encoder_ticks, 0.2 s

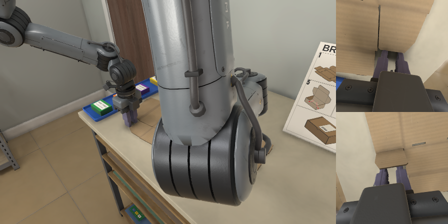R joints -16 16 -14 98 -54 -66 -20, 263 -153 63, 0 17 -99, 100 1 0, 20. L joints 0 31 -45 89 -42 -62 -4, 261 193 13, 0 7 -100, -100 2 0, 19. Torso joints 617. Base. Camera -183 -435 560, 59 57 -57, 65 -76 -8
1862,2227,1884,3166,1437,1302,1819,20,2044,2397,1532,3060,1566,1339,2008,19,617,0,0,2048

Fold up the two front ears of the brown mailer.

1874,2204,1857,3133,1460,1346,1807,20,2045,2396,1531,3058,1566,1347,2004,20,617,0,0,2048
